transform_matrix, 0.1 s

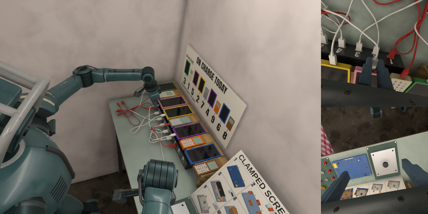R 362 -206 268, 0 0 -100, 0 100 0, 110. L 581 401 99, 25 1 -97, -1 100 0, 11. Base. Camera 257 -405 866, 30 68 -67, 94 -33 9
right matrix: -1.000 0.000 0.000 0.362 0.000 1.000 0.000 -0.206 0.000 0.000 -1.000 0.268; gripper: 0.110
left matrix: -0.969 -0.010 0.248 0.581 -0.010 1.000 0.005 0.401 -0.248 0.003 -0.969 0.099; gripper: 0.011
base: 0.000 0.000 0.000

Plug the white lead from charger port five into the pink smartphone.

left matrix: -0.968 -0.010 0.249 0.586 -0.009 1.000 0.006 0.401 -0.249 0.004 -0.968 0.099; gripper: 0.000
